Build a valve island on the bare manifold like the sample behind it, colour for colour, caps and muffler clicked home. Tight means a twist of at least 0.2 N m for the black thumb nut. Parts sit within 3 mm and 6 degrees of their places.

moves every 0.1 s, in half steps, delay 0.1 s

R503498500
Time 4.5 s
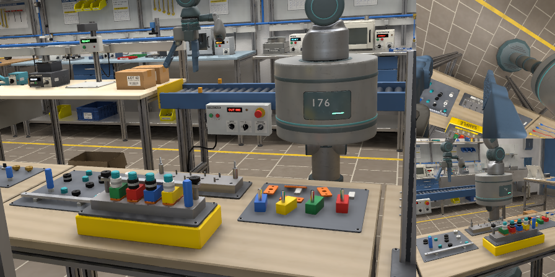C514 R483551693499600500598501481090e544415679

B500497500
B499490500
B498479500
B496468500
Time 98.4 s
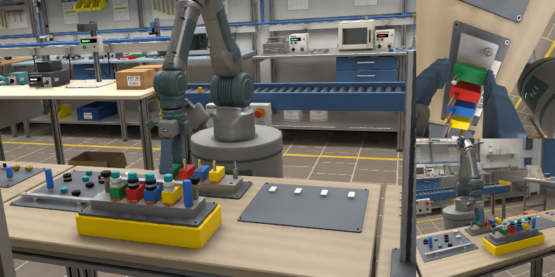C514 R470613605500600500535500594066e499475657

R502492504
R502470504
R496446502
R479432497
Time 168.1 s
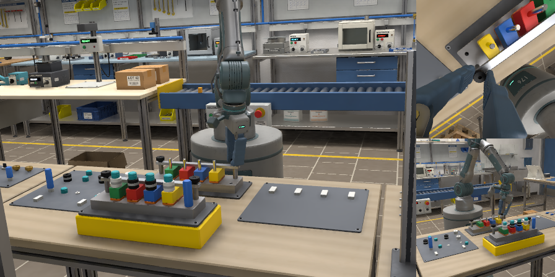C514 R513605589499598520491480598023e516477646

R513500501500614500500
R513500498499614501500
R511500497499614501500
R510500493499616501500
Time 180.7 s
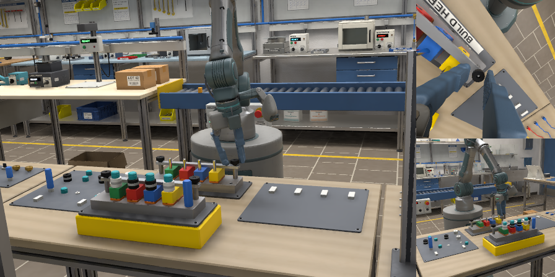C514 R516605588514599505592485537032e514475651

R491498513501384499500
R488498510500384500500
R485498508501384501500
R485498505501384501500
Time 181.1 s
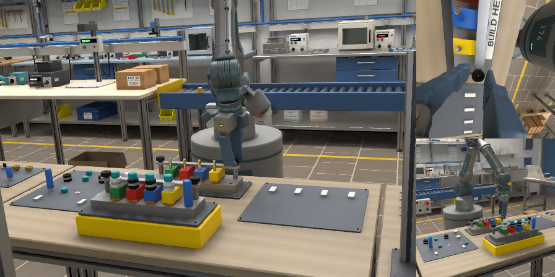C514 R514605590505599514531485594032e515476649

R486498501500384500500
R486498498500384500500
R486496495500386500500
R488496492501386501500
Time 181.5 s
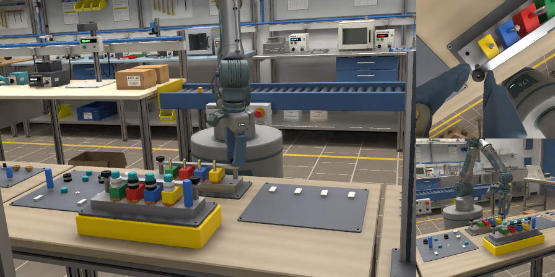C514 R511605589492599513449485585032e517475650

R493498490501402501500
R498498496500446500500
hold
R499498501500500500500
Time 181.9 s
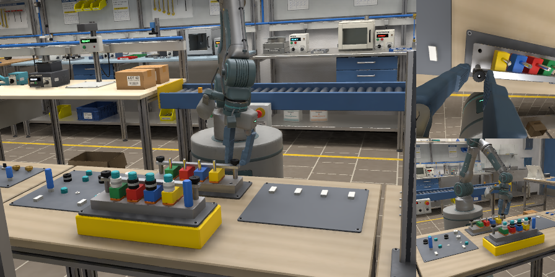C514 R510605588486599507412484544032e518475651

hold
R499498501500500500481
hold
hold
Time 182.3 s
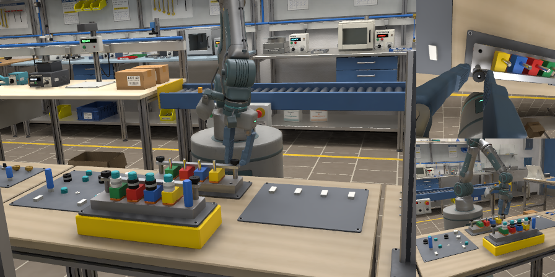C514 R509605588486599507412484544032e518475651

hold
hold
hold
R499498504500508500500
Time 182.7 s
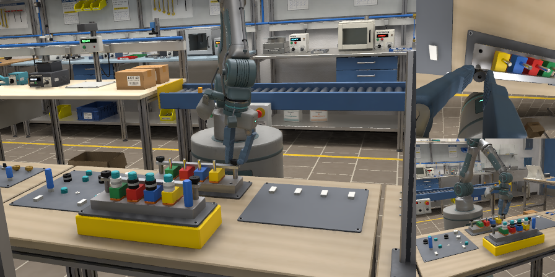C514 R510605588486599507412484544024e518475651

R500498506500526500500
R503498508500552500500
R506498511500584500500
R509498511499606501500
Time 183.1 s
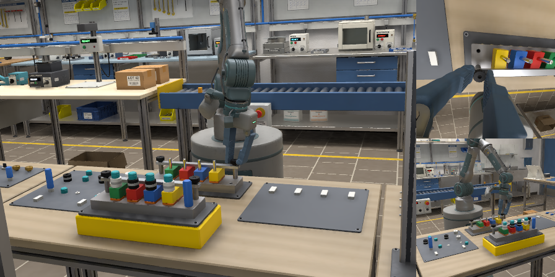C514 R510605588488599511427484567024e517476650

R510498509499614501500
R513498507499616501500
R513498504499616499500
R514498502499616499500
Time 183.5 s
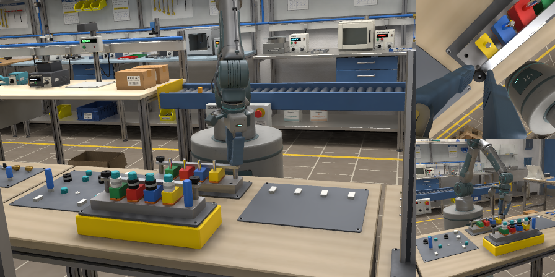C514 R513605589499599516502484599024e515476648

R513498498499616501500
R511498497499616501500
R511498494499616501500
R508498491497616500500
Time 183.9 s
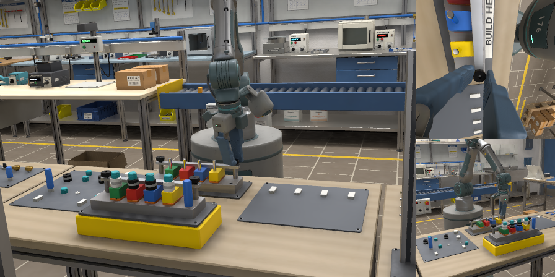C514 R515605588512599511576484563024e514475650

R507498490497616500500
R502498489499616501500
R500498489499616501500
R497498489499616501500
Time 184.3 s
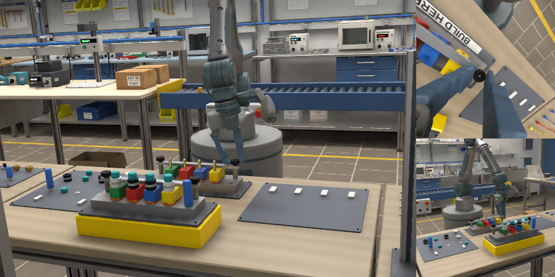C514 R516605585516599498597484483024e513474654

R494498492500616503500
R491498492500614503500
R491498495499610501500
R490498496499600501500
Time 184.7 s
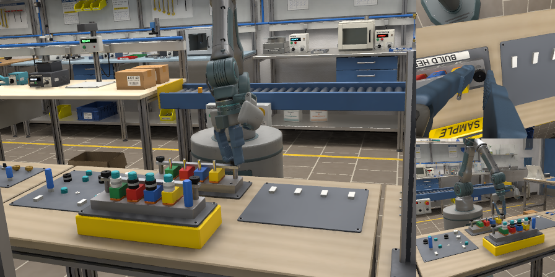C514 R514605583508599487552485416024e515473657

R493498499499572501500
R494498500499546501500
R496498502500534500500
R496498502500534500500
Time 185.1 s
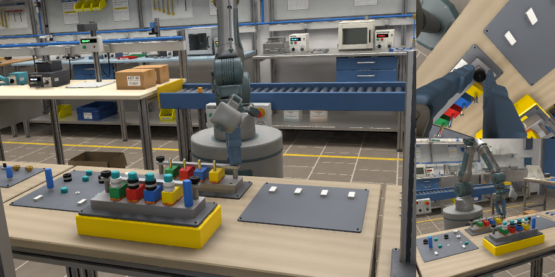C514 R513605583501599484506484401024e516472658

R496498502500534500500
R496498502500532500500
R496498502500540500500
R492498503500566500500
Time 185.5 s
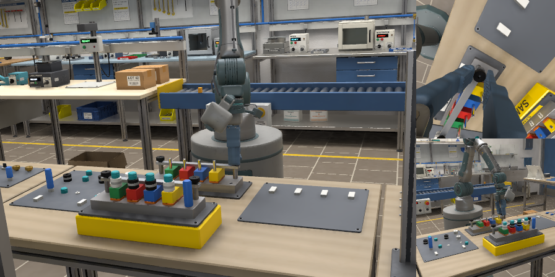C514 R512605583497599485481484403024e516472658

R489498506499590501500
R489498509499606501500
R491498510500608500500
R493498507500572500500
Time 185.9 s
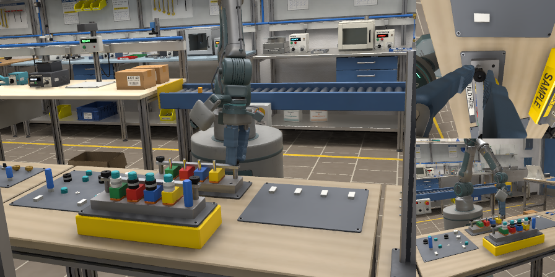C514 R510605584488599490424484436024e518473656

R496498504500528500500
R499498501500506500500
R499498501
hold
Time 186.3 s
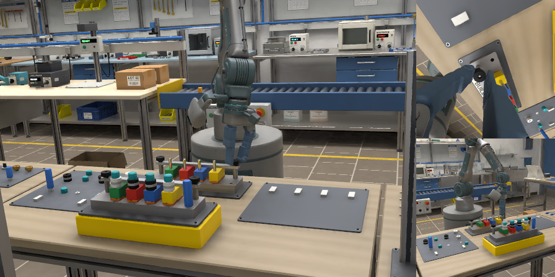C514 R510605585486599493412484455024e518473655

R499498501500500500510
R499498501500500500508
hold
hold
R499498501500498500500
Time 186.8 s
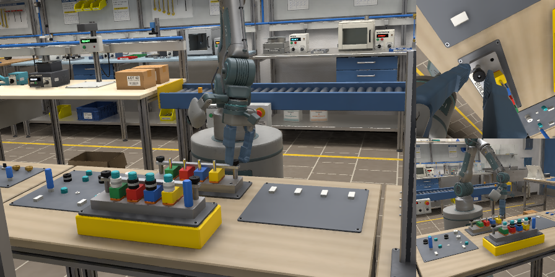C514 R509605584486599493412484455032e518473655

R500498500500482500500
R501498496500460500500
R505498494499430499500
R508498494499406499500
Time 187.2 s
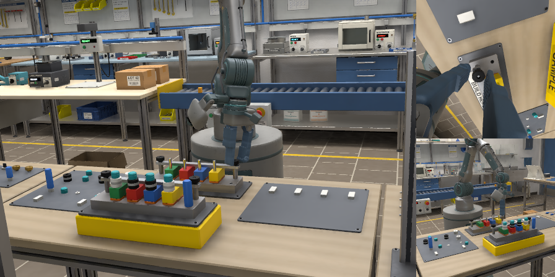C514 R510605583488599489429484432032e518473656

R510496495500396500500
R513496498500396500500
R514498499501398499500
R513498501501400499500
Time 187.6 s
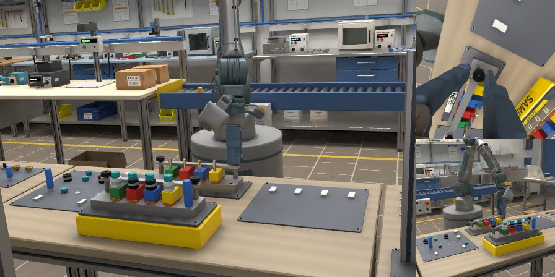C514 R512605582499599485496485401032e516472658

R513498504500398497500
R513498507499396499500
R512498511499394499500
R510498512501390499500
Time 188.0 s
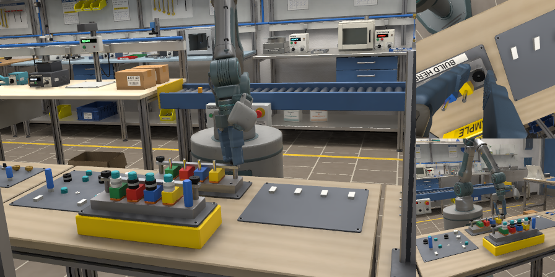C514 R515605583510599488565485426032e515473657

R508498512501386499500
R505498515501384499500
R504498517501384499500
R499498518501384499500
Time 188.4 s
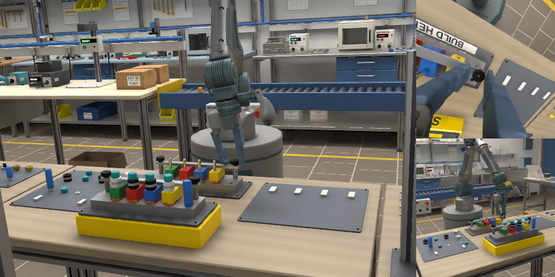C514 R516605586515599500599485500032e514474653

R498498517501384499500
R494496516500384500500
R491498513500384500500
R488498510501384499500
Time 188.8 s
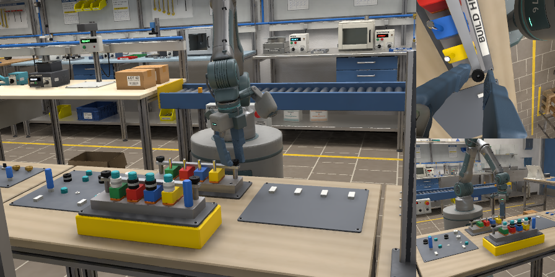C514 R515605589510599511564485575032e514475650

R486498509501384499500
R485498505500384500500
R485498502500384500500
R484498499501384501500
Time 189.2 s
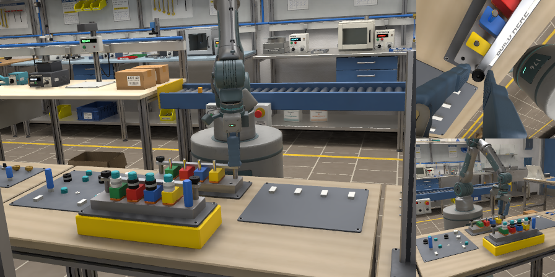C514 R512605590498599515484485598032e516476649

R486496495501386501500
R488496492500386500500
R493498490500392500500
R496498496500432500500
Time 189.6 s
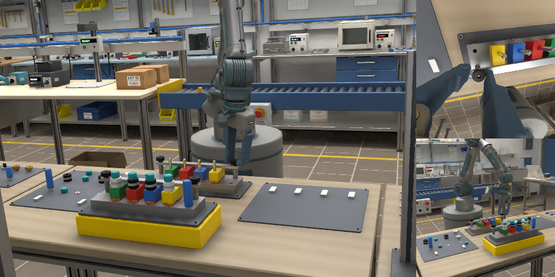C514 R510605588487599509417484554032e518475651

R499498499500476500500
hold
hold
R500498503500500500481
hold
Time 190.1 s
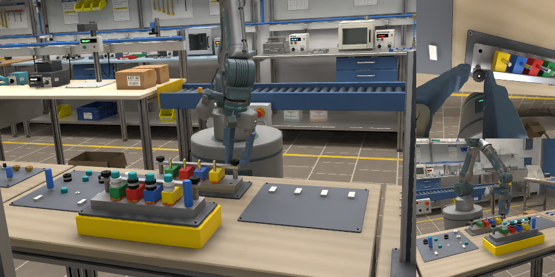C514 R510605588486599507412484544032e518475651

hold
hold
R497496503500504500500
R499496504500520500500
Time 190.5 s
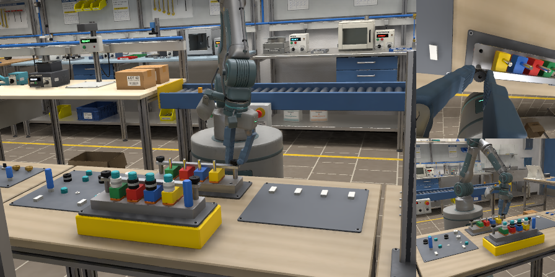C514 R510605588486599507412484544023e518475651

R499496507500542500500
R503496508499574501500
R506498511499602501500
R509498511499616501500
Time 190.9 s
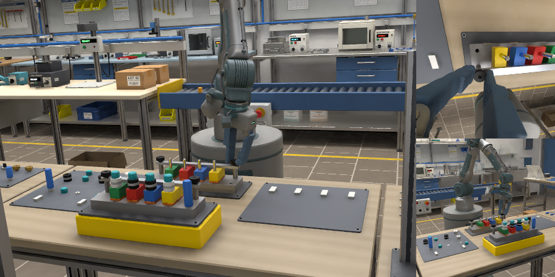C514 R511605589489599512436484575022e517476649

R512498508500618500500
R513498507499618499500
R513498504497618500500
R513498501499616501500
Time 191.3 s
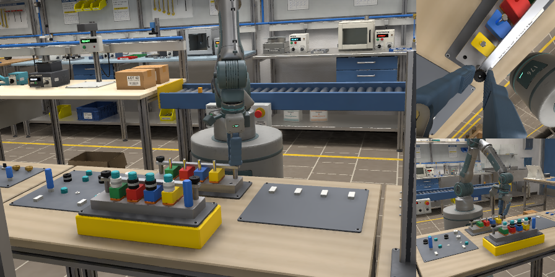C514 R513605589502599515516485598022e515476649

R513498498500616500500
R510498495500618500500
R510498493500618500500
R507498493499618501500
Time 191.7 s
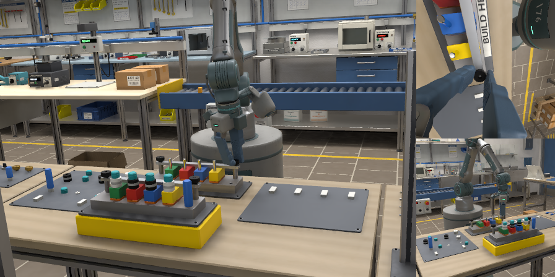C514 R515605588513599509584484552022e514475651

R504498490499618501500
R501498490499618501500
R500498489499618501500
R495498490499618501500
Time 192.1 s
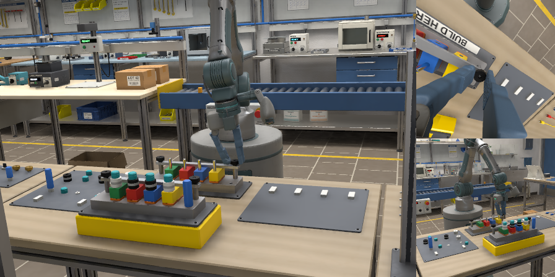C514 R516605585515599496594485470022e514474655

R494498492499616501500
R493498493499612501500
R491498495499608501500
R489498498499606501500
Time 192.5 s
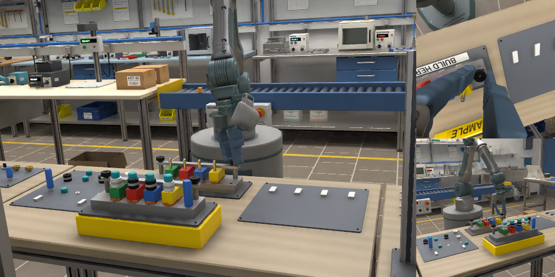C514 R514605583507599486540485410022e515473658

R490498499499604501500
R489498500499602501500
R489498503499600501500
R489498506499602501500
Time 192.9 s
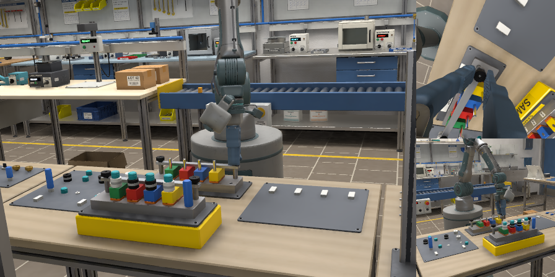C514 R511605583495599485467484407022e517472658

R489498509499610501500
R492496509499600501500
R495496506500558500500
R497496503500520500500
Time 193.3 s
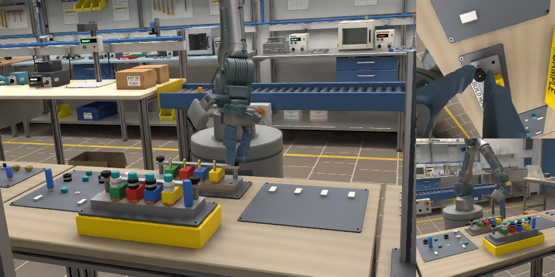C514 R510605585486599492414484452022e518473656

hold
hold
R497496500500498500510
hold
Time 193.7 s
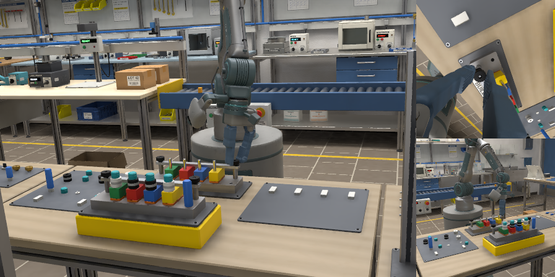C514 R510605585486599493412484455022e518473655

hold
R499498501500500500500
R501498501500494500500
R501498499500478500500
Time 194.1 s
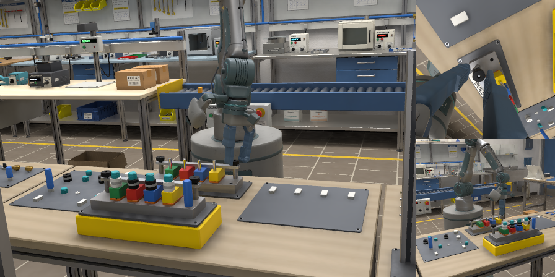C514 R509605584486599493413484453032e518473655

R501498496500454500500
R505498494500422500500
R510498495500400500500
R511498497500396497500
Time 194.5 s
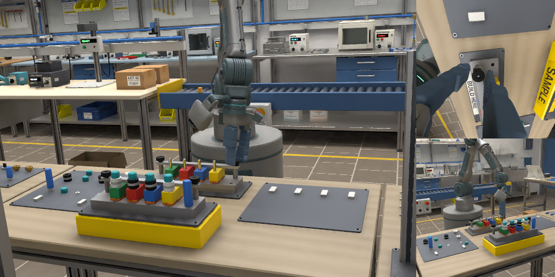C514 R511605583491599487448484416032e517473657

R513498498500398497500
R513498498500398500500
R514498502500398500500
R513498507501398499500
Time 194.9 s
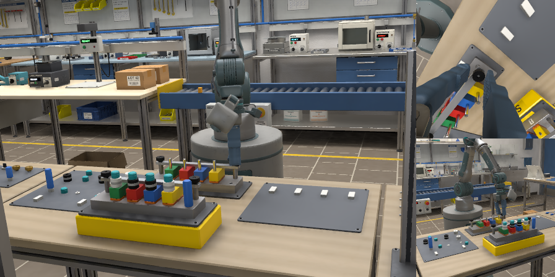C514 R514605582502599485519485403032e516473657

R512498508500396497500
R510498509500392497500
R510498512500388500500
R508498515500386500500
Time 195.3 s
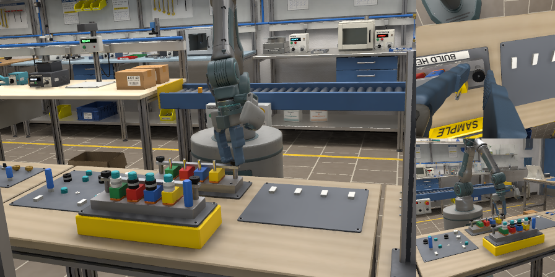C514 R516605584512599491583485446032e514473656

R506498517501384499500
R501496517501384499500
R498498517501384499500
R496498516501384499500
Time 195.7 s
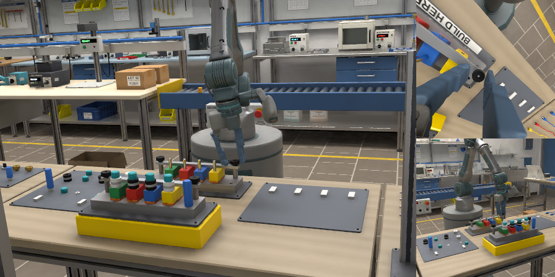C514 R516605587514599504595485527032e514475652

R492498514501384499500
R488498513501384499500
R486498512501384499500
R485498508500384500500
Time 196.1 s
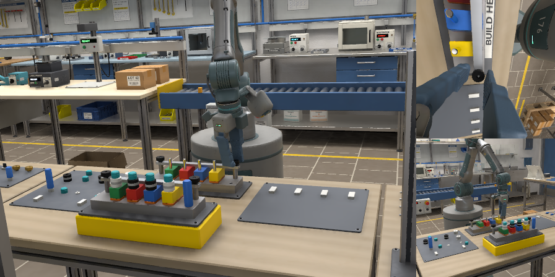C514 R514605590507599514541484590032e515476649

R486496503500384500500
R486496501501384501500
R486498498501384501500
R486498495500384500500
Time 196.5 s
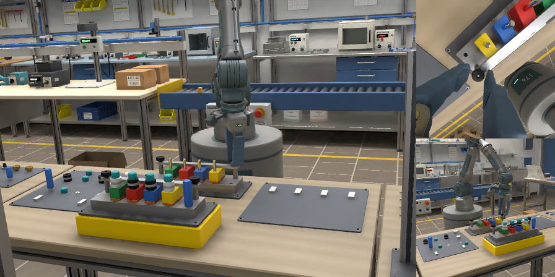C514 R511605590493599514458484589032e517476649

R490498491500386500500
R494498492500404500500
R498498496500446500500
hold
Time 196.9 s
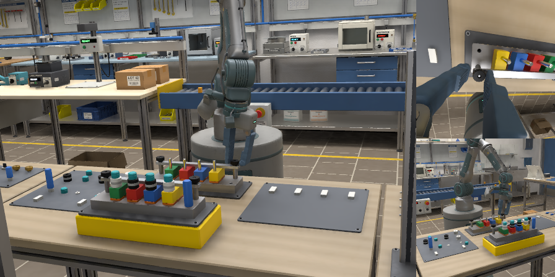C514 R510605588486599507412484545032e518475651

R499498501
hold
R499498501500500500481
hold
hold
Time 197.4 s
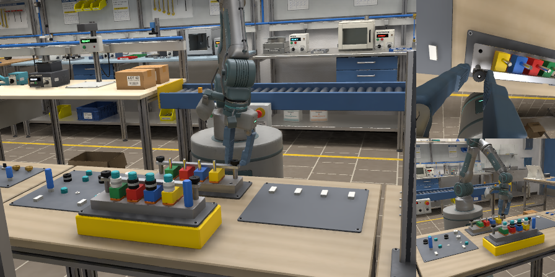C514 R510605588486599507412484544032e518475651

hold
hold
hold
hold
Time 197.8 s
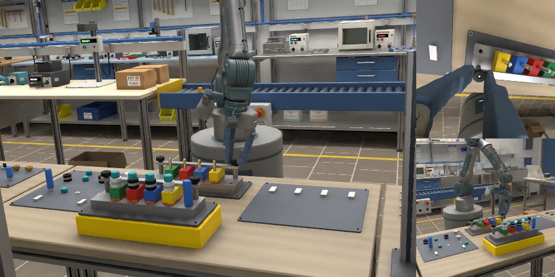C514 R510605587486599507412484544023e518475651

hold
R499496504500508500500
R500496506500526500500
R502496510500552500500
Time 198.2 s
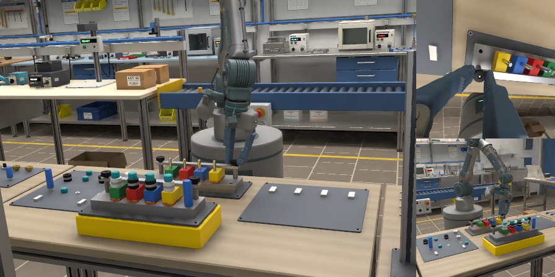C514 R510605588486599508414484548023e518475650

R506498511499584501500
R508498512499606501500
R512498511499614499500
R512498508499614499500
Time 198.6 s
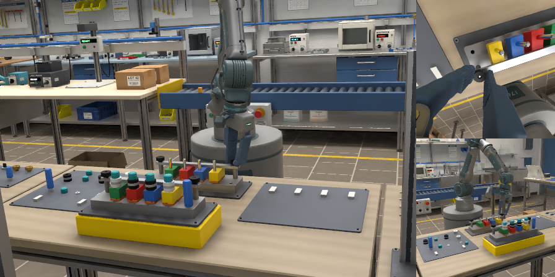C514 R511605589493599514460484590023e517476649

R514498505499616501500
R514498502499616501500
R514498499497616500500
R514498497497616500500
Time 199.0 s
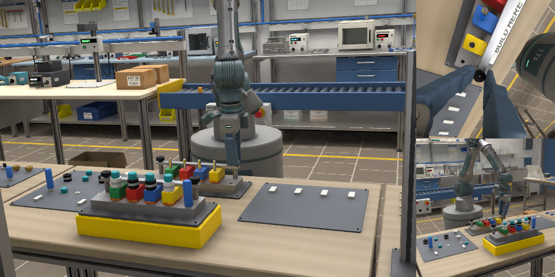C514 R514605589506599514541484590023e514476649

R511498494500616500500
R510498493500616500500
R507498490499616501500
R505498488499614501500
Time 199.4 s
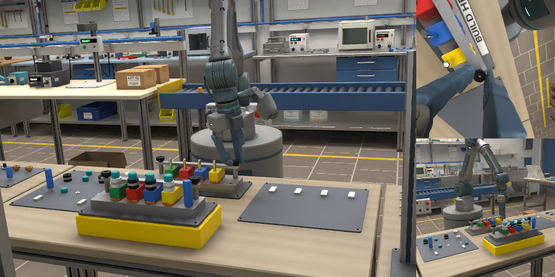C514 R516605587515599505595484527023e513475652

R502498489499614501500
R498498487499616501500
R495498490499616501500
R494498492499604501500
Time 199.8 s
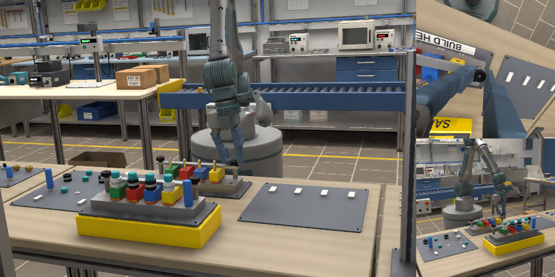C514 R515605584513599492583484447023e514473656

R494498495499574501500
R497498497500550500500
R497498497500540500500
R497498497500538500500
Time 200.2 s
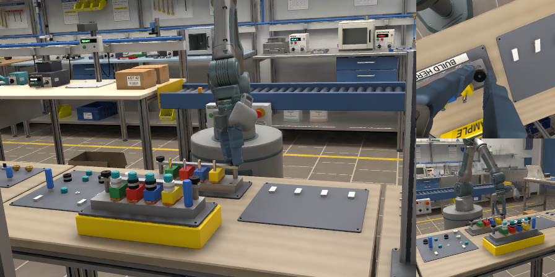C514 R514605583507599486545484412023e515473657

R497498497500538500500
R496498499499540501500
R496498499499540501500
R496498499500538500500
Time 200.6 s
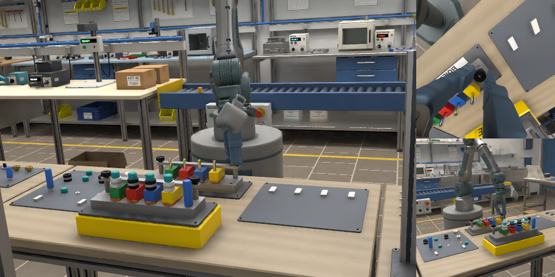C514 R513605583503599485518484403023e516472658

R496498499500540500500
R496498499500536500500
R500498503500498500500
R501498501
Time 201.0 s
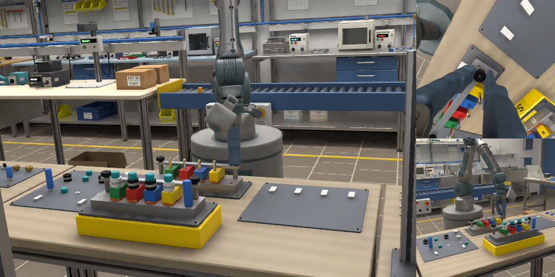C514 R513605583499599485495485401023e516472658

hold
hold
hold
R499498501500508500500
R499498501500518500500
